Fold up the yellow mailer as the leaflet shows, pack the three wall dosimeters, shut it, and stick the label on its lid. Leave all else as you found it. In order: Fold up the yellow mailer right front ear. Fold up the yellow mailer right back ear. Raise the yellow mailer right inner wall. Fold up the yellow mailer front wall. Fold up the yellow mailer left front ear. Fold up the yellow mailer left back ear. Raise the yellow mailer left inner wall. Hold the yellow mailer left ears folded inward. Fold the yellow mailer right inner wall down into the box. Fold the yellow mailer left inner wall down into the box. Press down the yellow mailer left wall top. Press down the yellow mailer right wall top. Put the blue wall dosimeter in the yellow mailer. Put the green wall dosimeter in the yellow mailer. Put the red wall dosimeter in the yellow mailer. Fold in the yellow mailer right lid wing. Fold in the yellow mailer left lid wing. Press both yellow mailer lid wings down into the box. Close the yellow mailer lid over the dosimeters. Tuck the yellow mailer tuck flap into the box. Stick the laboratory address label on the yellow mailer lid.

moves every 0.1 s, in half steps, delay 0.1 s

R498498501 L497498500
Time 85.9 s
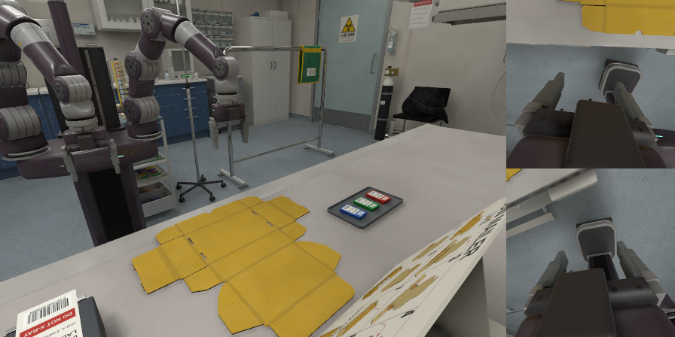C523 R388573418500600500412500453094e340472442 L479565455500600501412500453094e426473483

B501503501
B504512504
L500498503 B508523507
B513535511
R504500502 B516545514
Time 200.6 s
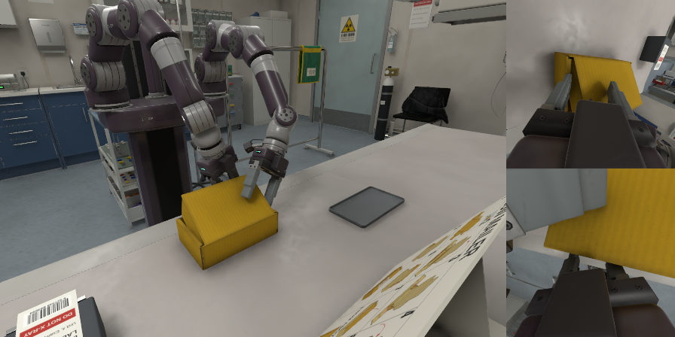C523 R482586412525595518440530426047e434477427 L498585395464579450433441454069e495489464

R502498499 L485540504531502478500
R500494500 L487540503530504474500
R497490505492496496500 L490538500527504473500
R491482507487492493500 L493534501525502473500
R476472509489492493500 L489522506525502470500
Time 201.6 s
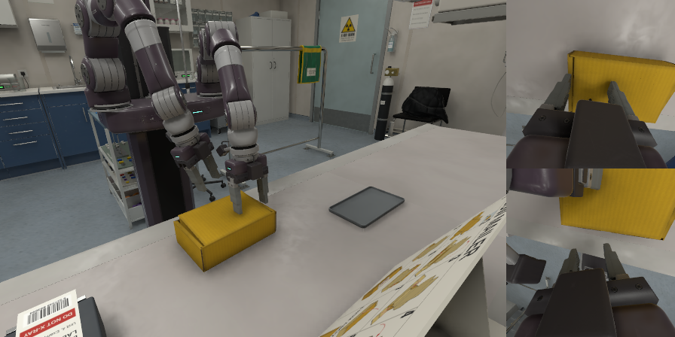C523 R462577404527596507447521418047e420465428 L495589396513599496418509443070e475489450

R409522358450476517500 L507504499
R435512398460480514500 L510490500501498494500
R448506421466484512500e490500467 L511482501e500500500
R449504425469484509500 L508476501
R446502425468482508500 L511474501
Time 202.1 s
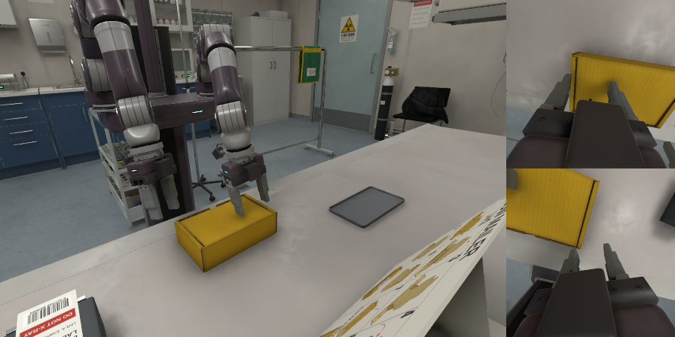C523 R444581376517596477462485409047e415467418 L497587395518598498419513442070e474489450

R443502420466480509500 L517476499498500501500
R442500416465478510500 L523478497
R438496411460476511500 L528478496498500501500
R426496403451470513500 L533472494500500503500
R429496403449464510500 L536468494498500504500
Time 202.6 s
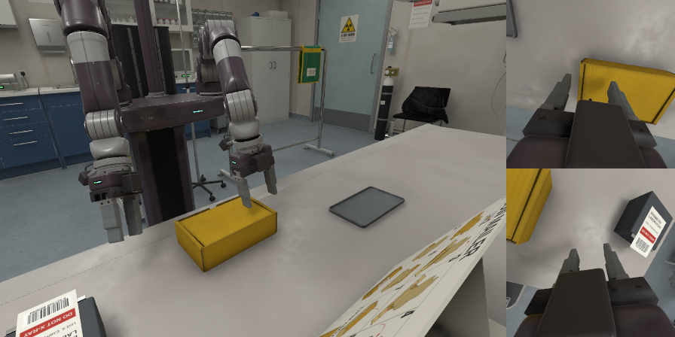C523 R429582353519585451485453413047e405472411 L503580393516599497419512442070e478486451

R443494428455466507500 L523478497
R459492454464474506500
R467492465470480503500
R471494469471480502500
R468496472463470501500
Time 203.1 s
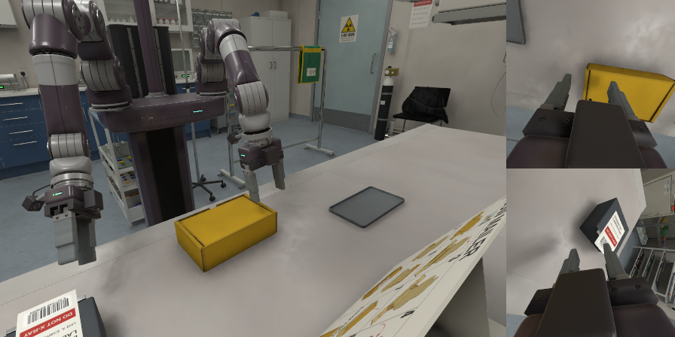C523 R418581340528569433506429429047e396478407 L506578393515599496419510442070e480486452

R464496477454462500500
R465494494451458495500
R469492512453460491500
R481492515468474492500
hold
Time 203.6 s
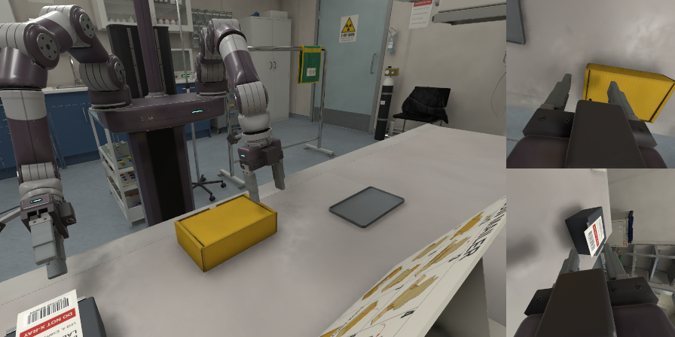C523 R409581337553540425522408467047e380491402 L506578392515599496419510442070e480486452

Re499526547 L502498503
hold
R500498503
hold
hold
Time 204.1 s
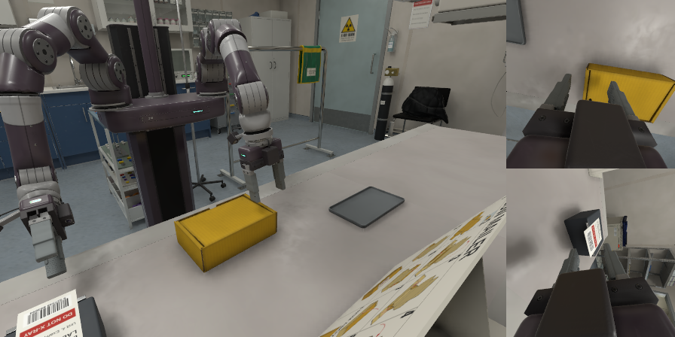C523 R409581337554538425522407469047e378494402 L506578393515599496419510442070e480486452

hold
hold
R500496503
L501498504
R500496503
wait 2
R505512486484500490477
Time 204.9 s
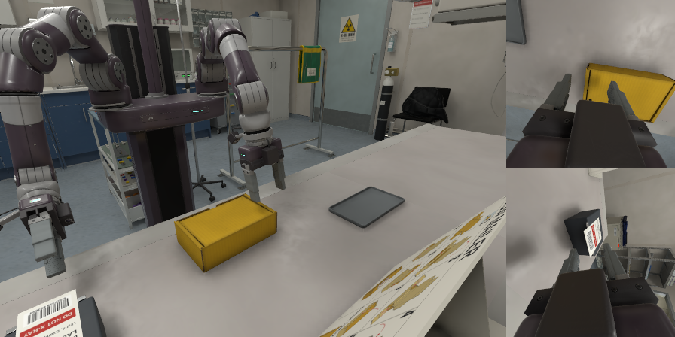C523 R409580337554538425522407469047e378493402 L507578393515599496419510442070e480486452

R507526469470500478500
R507532464467500475500
R508528465470500478500
R513516472479500486500
R517506476489500493500
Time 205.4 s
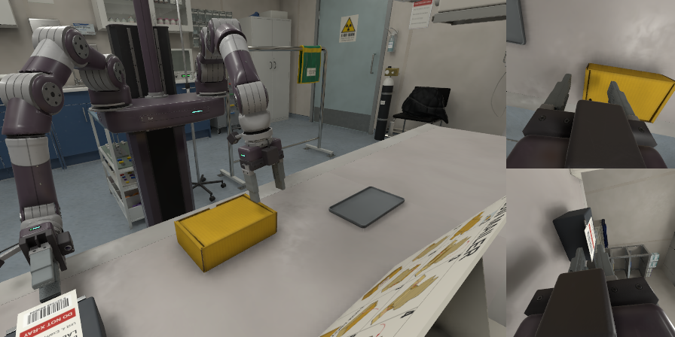C523 R411587329559510420506401492024e377515400 L506578393515599496419510442070e480486452

R520500477
R520500480
R512498486
hold
hold
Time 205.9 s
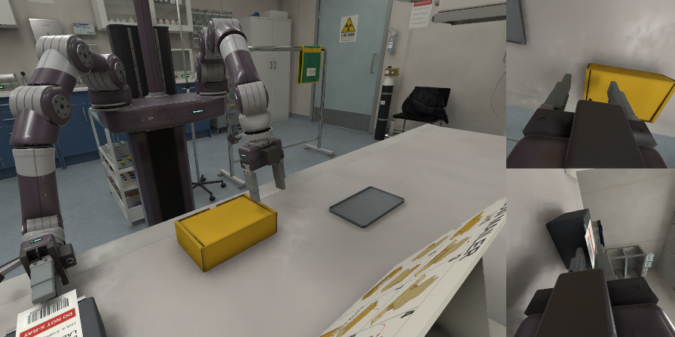C523 R415588323559507420504400494024e380522399 L507578393515599496419510442070e480486452

hold
R501498504500500500476 L500498503
hold
hold
hold
R498494504
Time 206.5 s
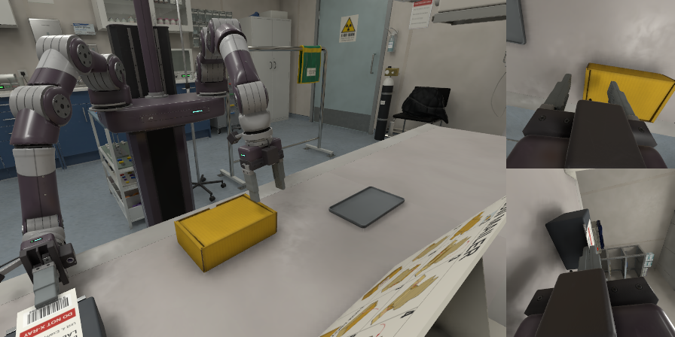C523 R415587323559507420504400495000e380522399 L506578393515599496419510442070e480486452

R495484509504500502500
R490466516507500505500
R488448520507500505500
R498442527505500503500
R516444543504500505500
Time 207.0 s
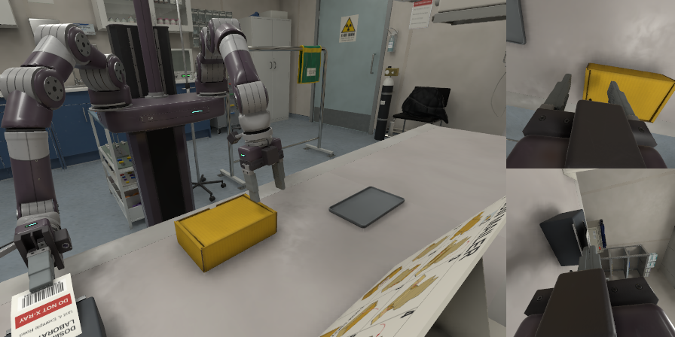C523 R413580326559512420507401490000e379512399 L506578393515599496419510442070e480486452

R541458565502498503500
R563478583
R574492594500498500500
R579496598500498500500
R579498598
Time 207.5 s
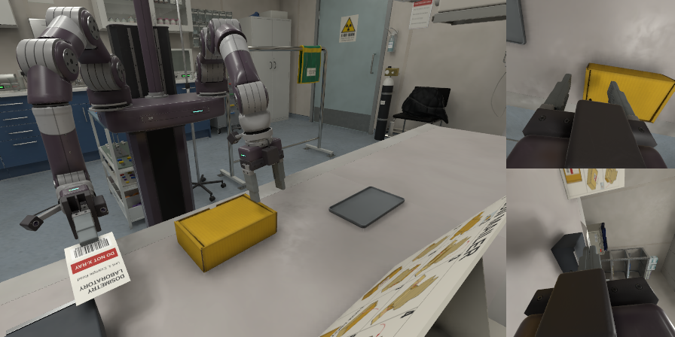C523 R427574345559515420509401488000e388498404 L507578393515599496419511442070e480486452

R579498598500498500500
R578498599501496502500
R578498596
R578498596
R578498596498498501500
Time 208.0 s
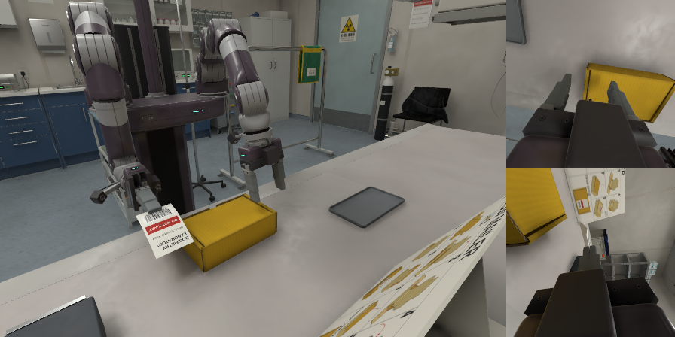C523 R448574370560516422510401487000e410496415 L506578393515599496419511442070e480486452

R577498598
R578498596500496500500
R570506580
R558522548501498502500
R540524522
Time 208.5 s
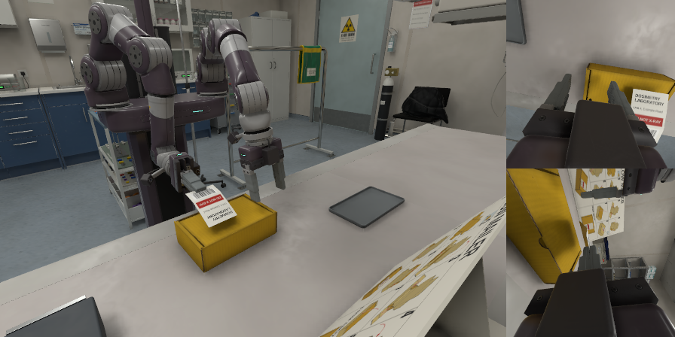C523 R467575393561517423510401487000e432497436 L507578393515599496419510442070e480486452

R518514506
R504502502
hold
hold
R493512501 L472500484500494500500
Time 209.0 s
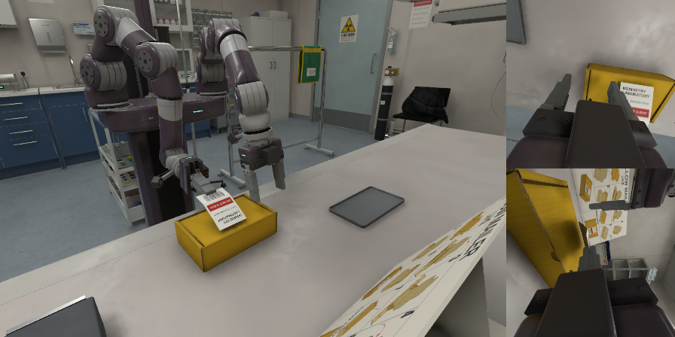C523 R471578395561518423511402486000e436500440 L507578393515599496419510442070e480486452

R489524499 L447504465500490500500
R489526499 L441514457
R494522499 L448520460
R498518501 L459530471
R500514503 L476542486
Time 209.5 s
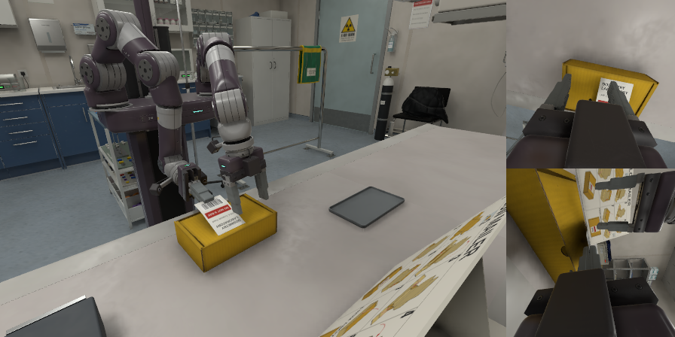C523 R470584394561517423511402486000e435505439 L495581384516599497422511439070e474494448

R500508503 L492546496
L497540500
L498526501
hold
hold
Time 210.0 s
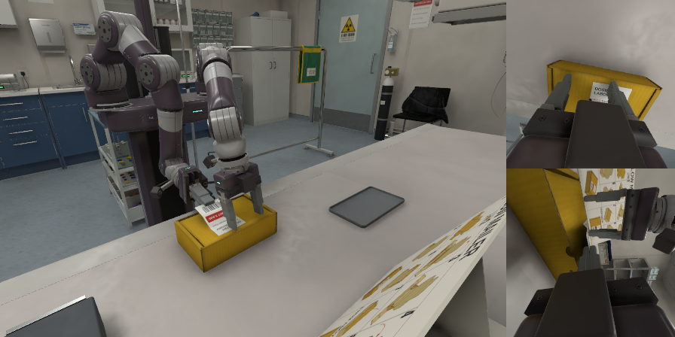C523 R470585394561517423511402486000e435507438 L493589382515599497422510439069e472504446

R498498504500500500515
hold
R493496511
R487498515
R482496522
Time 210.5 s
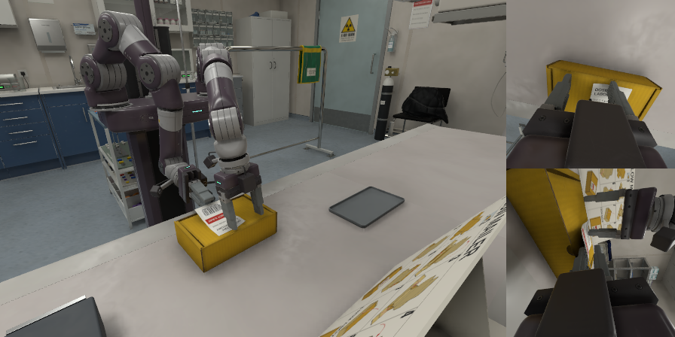C523 R469585396561518423511402486015e436507439 L493589382515599496421509439070e473505446

R476494521 L498508504
R462482497 L498494507
R450468465 L491482512
R442464446 L473482531
R443464440 L460494549
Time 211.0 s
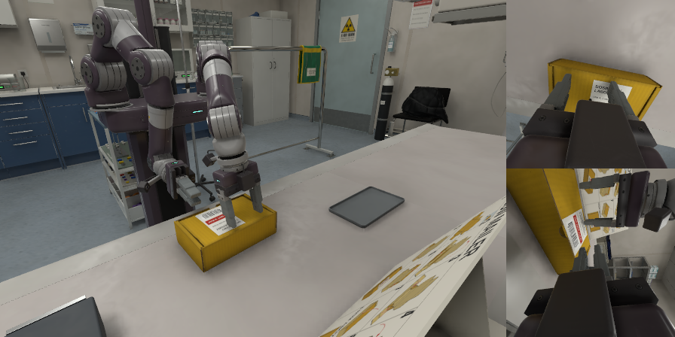C523 R460581393561518423511402486015e432504436 L491588383515599497422510439070e472502446

R445464439499500498500 L471512541
R447466440 L489520519
R451468437 L496504508
R451468437 L491482515
R448466437 L474482535
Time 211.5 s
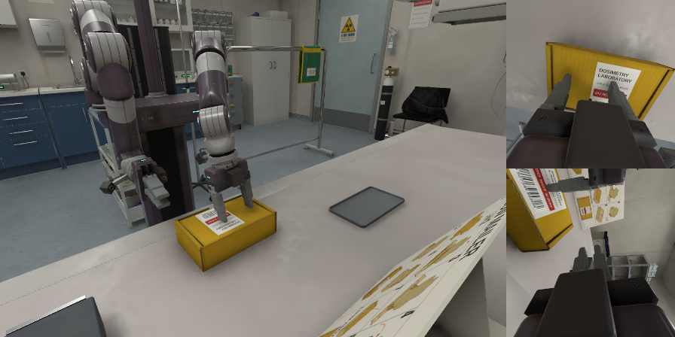C523 R444571375561517423511402487015e410493417 L486589391515599497422510439070e469491449

R451468444 L458494553
R468478466 L469512542
R489492489 L489520519
L504500505
L511468507
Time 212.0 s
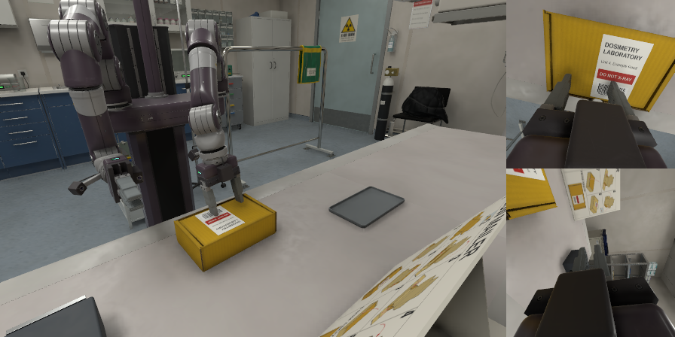C523 R437567367561517423511401487015e400489413 L480590398516599497422510439070e466486451

L535450528
L558440551
L575440566
L580442569
L580444569
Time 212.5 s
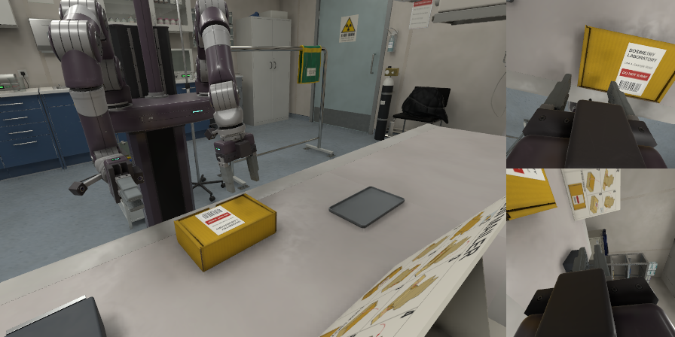C523 R437567367561517423511401487015e401489413 L493577409515599496422510439070e472473458

L573446564
L546466543
L519486518
hold
hold
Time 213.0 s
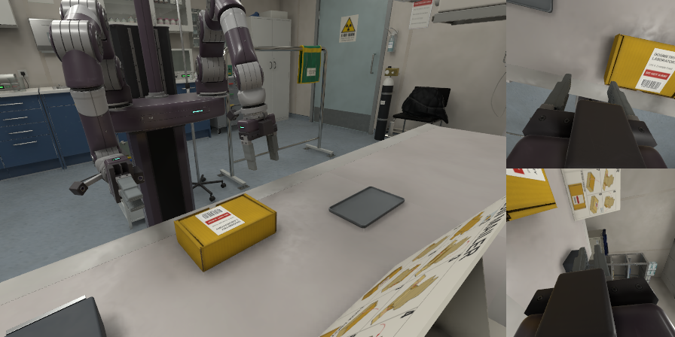C523 R437567367561517423511401487015e401489413 L505568419515599497422510439070e479463467

hold
hold
hold
hold
hold
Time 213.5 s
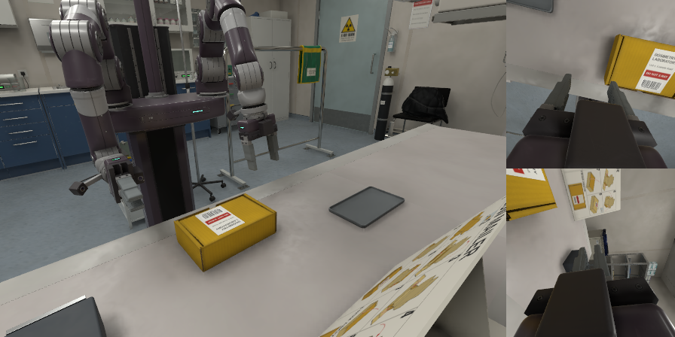C523 R437567367561517423511401487015e401489413 L505568419515599497422510439070e479463467

hold
hold
hold
hold
hold
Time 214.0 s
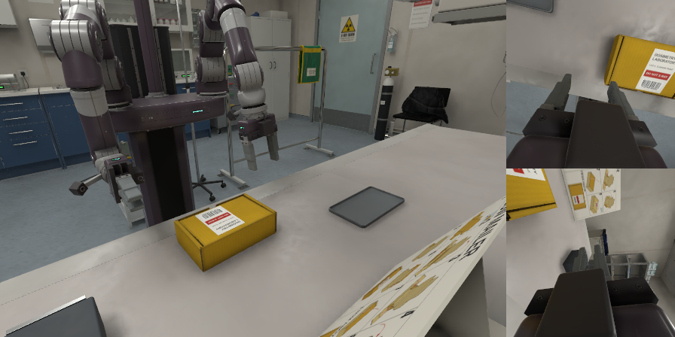C523 R437567367561517423511401487015e401489413 L505568419515599497422510439070e479463467

done
